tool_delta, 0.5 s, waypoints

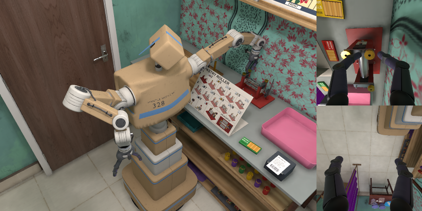R -167 1116 733, 0 100 0, 80 0 60, 126, tips 0 -74 146, 0 74 147. L 662 1183 1600, -4 100 -3, 81 5 58, 39, tips 0 29 146, 0 -27 146. Base. Camera 1345, -1 69 72, 100 2 0

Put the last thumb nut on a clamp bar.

R500500500500500500500 L511492471500499483501t500499500i500499500 B500500500
